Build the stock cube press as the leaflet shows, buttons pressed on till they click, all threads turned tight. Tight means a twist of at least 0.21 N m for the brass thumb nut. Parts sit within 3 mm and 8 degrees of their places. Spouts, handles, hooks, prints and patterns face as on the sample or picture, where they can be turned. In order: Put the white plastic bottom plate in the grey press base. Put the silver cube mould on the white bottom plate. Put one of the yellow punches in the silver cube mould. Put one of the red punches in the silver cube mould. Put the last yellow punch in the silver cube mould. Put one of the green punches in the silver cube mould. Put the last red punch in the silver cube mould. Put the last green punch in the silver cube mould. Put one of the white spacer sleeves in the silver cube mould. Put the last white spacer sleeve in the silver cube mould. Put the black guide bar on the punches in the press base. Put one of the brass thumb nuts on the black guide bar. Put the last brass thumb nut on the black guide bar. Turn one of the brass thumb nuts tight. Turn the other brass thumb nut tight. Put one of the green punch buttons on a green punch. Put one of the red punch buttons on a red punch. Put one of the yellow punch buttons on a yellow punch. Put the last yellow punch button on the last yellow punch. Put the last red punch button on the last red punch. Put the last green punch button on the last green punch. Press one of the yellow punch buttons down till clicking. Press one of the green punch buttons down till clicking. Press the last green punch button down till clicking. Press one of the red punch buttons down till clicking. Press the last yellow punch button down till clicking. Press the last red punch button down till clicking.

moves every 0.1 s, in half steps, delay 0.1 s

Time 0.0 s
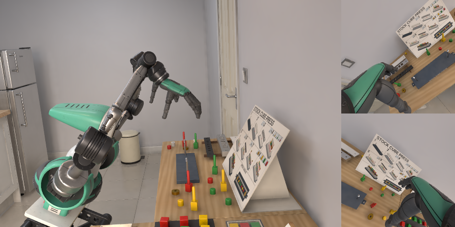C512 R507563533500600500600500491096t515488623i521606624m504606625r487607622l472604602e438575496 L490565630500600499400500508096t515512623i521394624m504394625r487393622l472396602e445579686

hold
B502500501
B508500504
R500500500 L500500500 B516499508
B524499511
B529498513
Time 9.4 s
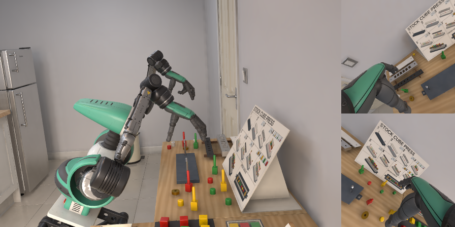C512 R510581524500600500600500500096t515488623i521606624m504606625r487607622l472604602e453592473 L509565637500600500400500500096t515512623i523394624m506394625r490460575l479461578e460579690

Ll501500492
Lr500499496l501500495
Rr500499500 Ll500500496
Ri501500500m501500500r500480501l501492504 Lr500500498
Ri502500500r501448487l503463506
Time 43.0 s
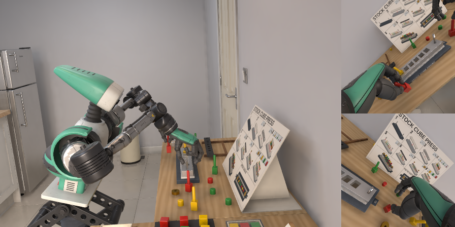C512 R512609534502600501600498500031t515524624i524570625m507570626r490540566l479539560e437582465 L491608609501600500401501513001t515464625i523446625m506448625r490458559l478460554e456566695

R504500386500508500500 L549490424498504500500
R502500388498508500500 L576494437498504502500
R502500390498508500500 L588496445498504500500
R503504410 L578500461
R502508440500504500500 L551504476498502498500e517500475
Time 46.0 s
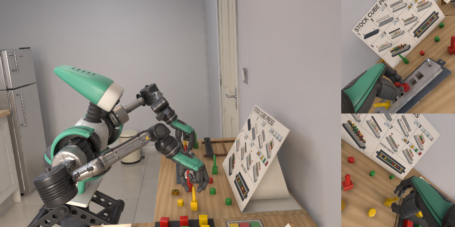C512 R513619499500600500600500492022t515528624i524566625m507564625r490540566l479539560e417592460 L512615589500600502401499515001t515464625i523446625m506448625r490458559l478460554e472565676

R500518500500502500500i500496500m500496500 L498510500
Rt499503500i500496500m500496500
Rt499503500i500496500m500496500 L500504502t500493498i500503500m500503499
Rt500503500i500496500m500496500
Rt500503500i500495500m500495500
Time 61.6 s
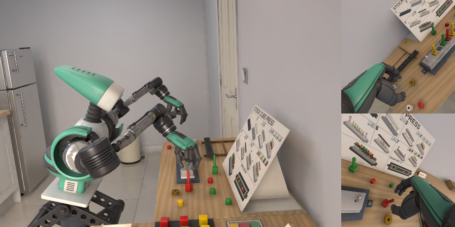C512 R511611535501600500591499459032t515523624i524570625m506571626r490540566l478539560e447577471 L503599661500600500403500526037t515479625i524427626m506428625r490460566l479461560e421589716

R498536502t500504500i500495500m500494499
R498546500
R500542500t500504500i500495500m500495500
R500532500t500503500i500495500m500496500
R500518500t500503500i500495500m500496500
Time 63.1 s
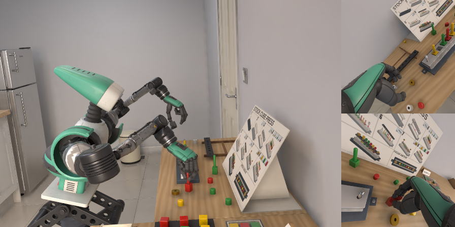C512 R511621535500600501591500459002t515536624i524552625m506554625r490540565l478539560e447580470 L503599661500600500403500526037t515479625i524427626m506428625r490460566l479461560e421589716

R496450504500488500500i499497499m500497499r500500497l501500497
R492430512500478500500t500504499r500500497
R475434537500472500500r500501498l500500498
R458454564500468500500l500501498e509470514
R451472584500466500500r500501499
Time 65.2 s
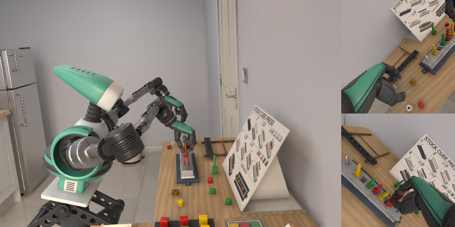C512 R511609572500600501599499517002t515536624i524552626m507554625r490542560l478540554e463571485 L503599661500600500403500526037t515479625i524427626m506428625r490460566l479461560e421588716

R500504500506498498500
R500506500506498498500t501505499i499498499
R500508498
R500508500
R500508500
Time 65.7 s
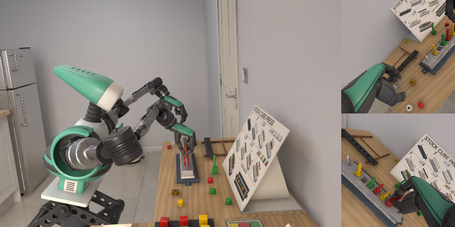C512 R511610572502600505598498518002t516536624i524552626m507554625r490542560l478540554e462573484 L503599661500600500403500526037t515479625i524427626m506428625r490460566l479461560e421588716

R500506500
R500504500
R500502500
hold
hold
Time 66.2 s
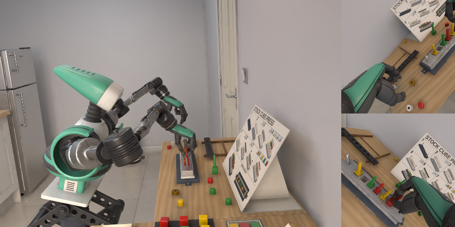C512 R511612573502600505598498518002t516536624i524552626m507554625r490542560l478540554e462574484 L503599661500600500403500526037t515479625i524427626m506428625r490460566l479461560e421588716

hold
R498504498500498500500
R498510498
R498518500500496500500
R498520500
R500516500
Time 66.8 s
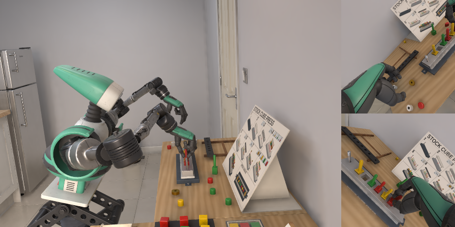C512 R511615572501600504598498521002t516536624i524552626m507554625r490542560l478540554e462575483 L503599661500600500403500526037t515479625i524427626m506428625r490460566l479461560e421588716

R500508500500498498500
R500504500t499504499l500500501
hold
hold
R500500500t500502499i500499499m500499499 Lt500497499i500503499m500501499
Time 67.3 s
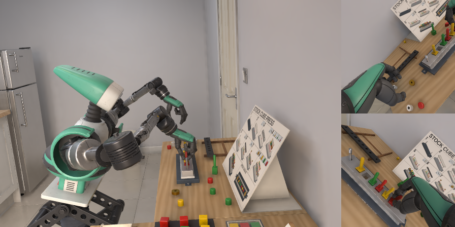C512 R511616572502600505598497522002t515536624i524552626m507554625r490542560l478540555e462576482 L503599661500600500403500526037t515479625i524427626m506428625r490460566l479461560e421588716

R500498500t501500500i500501500m500499500l500500499 L500500496t500493499i500505499m500503499r500500498l500500498
Rt500499500m500501500 L507500482500502500500t500498500i500502500m500501500r499500500l500500499
R500496500t500498500i500502500m500502500 L515502465500504500500t500496500i500502500m500502500r500500499l500499499
R500496500t500498500i500502500m500503500 L526506437500506500500t499502500i500499500m500500501r500500501l500500501
R500494500t500497500i500503500m500503500 L535510413500506500500
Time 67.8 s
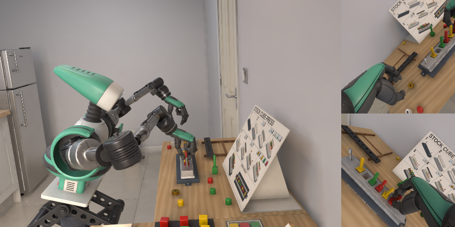C512 R511616572502600504598497521006t516534624i524554626m507556625r490542560l478540554e462576483 L506599654500600500404500528029t515474624i524431625m506430625r490460565l479461559e427586715

R500486500t500492500i500511500m500509500r500500502l501500502 L542512402500506500500e579458471
R498474498t500488500i500516500m500513500l500500503e496486500 L542512400500506498500e579458465
R498456496500496500500t499484500i500519500m500517500e490480498 L542510400500508498500e578458459
R494444488500490500500t499484500i500517500m500517500r500500502l500500502 L540508399500508498500
R487454463500482500500t500490500r500500502 L542510400500508498500
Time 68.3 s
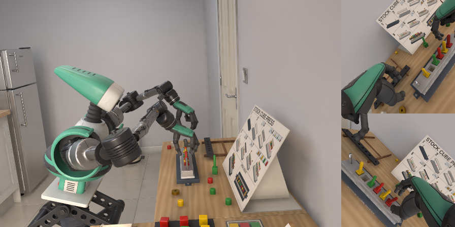C512 R511608571502600504597497524044t515517625i524576626m507576625r490542563l478540557e461573482 L517602629500600500406500534032t515477624i524430625m506429626r490460566l479461560e447575705

R481476433498474502500t500496500r500500502l501500501 L542510400500506498500
R474498407498468502500l501500501 L542510398498506500500
R468510395498466502500r500499501 L542510398498508500500e567476428
R466516391498466500500r500499501 L542510400500508498500
R468518393498466500500l500499501 L542510402500506498500
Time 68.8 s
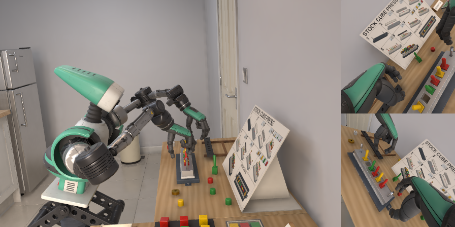C512 R504606549501600503587498549053t515512625i524581626m507581625r490541565l479540559e440582466 L528605603500600501408500540032t515477624i524430625m506429626r490460566l479461560e466569687

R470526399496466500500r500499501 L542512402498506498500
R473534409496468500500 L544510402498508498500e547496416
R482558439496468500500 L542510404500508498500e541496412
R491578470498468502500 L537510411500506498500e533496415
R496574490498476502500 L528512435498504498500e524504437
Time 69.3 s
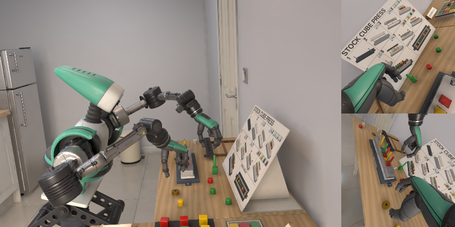C512 R498619530500600501570499571053t515512625i524581626m507581625r490540566l478539559e420591460 L538608578500600501411499546032t515477624i524430625m506429626r490460566l479461560e478568665

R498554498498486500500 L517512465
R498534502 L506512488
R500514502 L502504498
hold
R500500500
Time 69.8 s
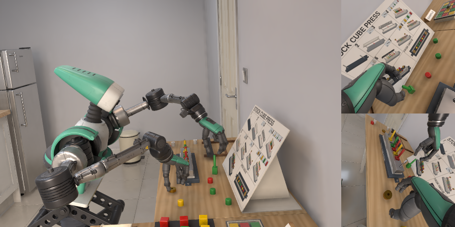C512 R498627530500600500565500576053t515512625i524581626m507581625r490540566l478539559e418592460 L540611573501600500411501546032t515477624i524430625m506429626r490460566l479461560e480569661

hold
hold
R496498506500492500500 L500518502500502500500t500496500i500505500m500506499
R491498514500484500500 L500536502
R487496522500472500500 L500548502i500505500m500505500
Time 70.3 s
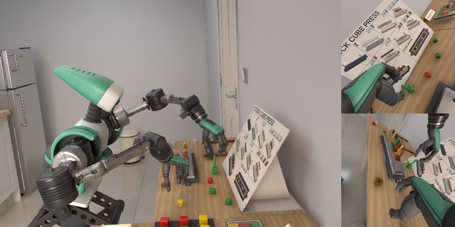C512 R497627531500600500561500579053t515512625i524581626m507581625r490540566l478539559e419592460 L540614573501600500412501547025t515474624i524433625m506434625r490460566l479461560e480571661

R485494529500464500500 L500542500t500497500i500505500m500504500
R483492531500460500500 L500530500i500505500m500504500
R481494533500460500500 L498518500t500497500i500505500m500505500
R481494531500462500500 L500508502t500497500i500505500m500505500
R481496529502464500500 L500502500t500497500i500505500m500505500
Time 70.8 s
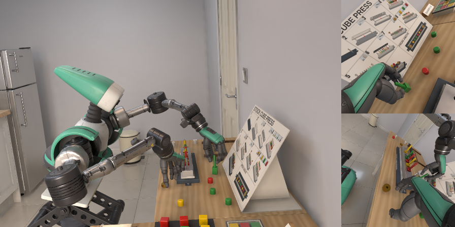C512 R493626539501600500532500595053t515512625i524581626m507581625r490540566l478539559e426591461 L540621573501600500412501547014t515470624i524441625m506441625r490460566l479461560e481574662

R485500521502472500500 Lt500497500i500505500m500505500
R491506514500482500500 Lt500497500i500505500m500505500
R498508506e506496500 Lt500496500i500506500m500505500
R498508502e502494500 Lm500504500
Lt500496500e498494500
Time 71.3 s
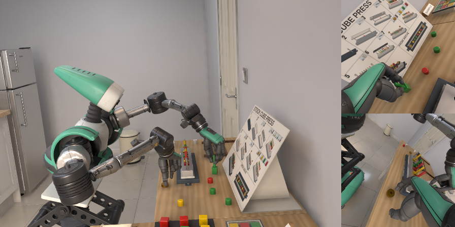C512 R491627542501600500518500598053t515512625i524581626m507581625r490540566l478539559e429590462 L540621573501600500412501547003t515466624i524448626m506448626r490460566l479461560e481574662

Lt500497499i499503499m500501499l500500499
R500500500 L498492502t501496499r500500497l501499498
L494484506500498500500t501494498i499504498m500503498l501500497
L481464521500496500500r500500497l501500497
L467450537500492500500i499504499r500500497
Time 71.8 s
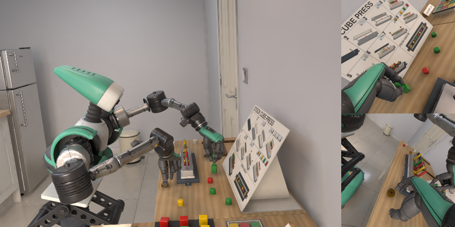C512 R491627542501600500518500598053t515512625i524581626m507581625r490540566l478539559e429590462 L539618575501600500411501546001t515465624i524449625m506448625r490460563l479461557e480572664

L452438552502490500500m500503499l500499498
L444432558502488500500i499505499r500499498
L442430562500488500500r500499498l500499498e458466558
L442430562500488500500t501494499e454468558
L442430562500488502500e454472552
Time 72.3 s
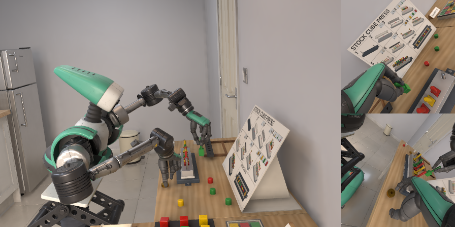C512 R491627542500600500518500598053t515512625i524581626m507581625r490540566l478539559e429590462 L525602589502600500407502537001t515466624i524451625m506449625r490459560l479460554e470564678

L442432562502488502500
L446436560502488502500i499501499r500499499
L450450556502488502500
L462494541500488502500
L477540523500488502500
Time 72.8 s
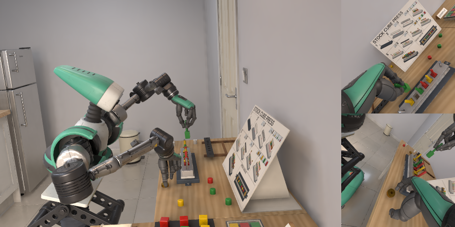C512 R491627542501600500518500598053t515512625i524581626m507581625r490540566l478539559e429590462 L512589603501600500404501527001t515466625i524451625m506449625r490458559l479460553e460561689

L490576510502488502500e497516514
L498586502502490500500e504518508
R500498500 L498568500500492500500e506516504
L498544500
L498520500
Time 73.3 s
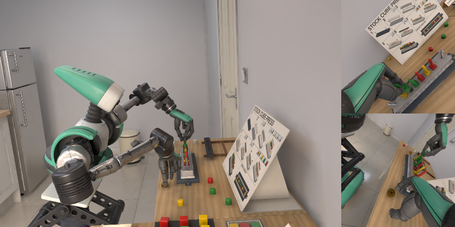C512 R491627542501600500518500598053t515512625i524581626m507581625r490540566l478539559e429590462 L511606604501600500402501519001t515466625i524451625m506449625r490458559l479460553e461566691

L500512500
hold
hold
hold
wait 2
L500498500502498502500
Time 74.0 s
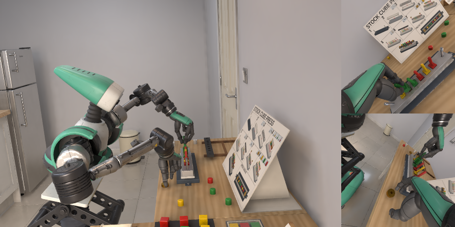C512 R491627542501600500518500598053t515512625i524581626m507581625r490540566l478539559e429590462 L511608604501600500402501519001t515466625i524451625m506449625r490458559l479460553e461566691

L502500500502498504500
L502502498502496506500
L504504498502496508500
L502504498502496508500
L502504500502498506500
